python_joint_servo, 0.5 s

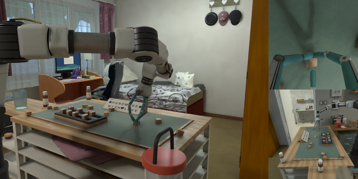R joints 92 53 -112 72 -64 67 122, 592 -275 45, -2 31 -95, 36 89 28, 26, tips 0 -7 199, 6 3 199, -39 22 199. Torso joints 488. Base. Camera -362 -863 398, 84 52 -17, 53 -85 0
arm.servo_j([1.602, 0.922, -1.963, 1.254, -1.110, 1.174, 2.123])
arm.gripper.move(0.026)
arm.move_thumb(0.000, -0.007, 0.199)
arm.move_index(0.006, 0.003, 0.199)
arm.move_middle(-0.039, 0.022, 0.199)
torso.move(0.488)
base.move(0.000, 0.000, 0.000)

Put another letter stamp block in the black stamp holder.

arm.servo_j([1.416, 0.974, -1.823, 1.045, -0.728, 1.351, 1.763])
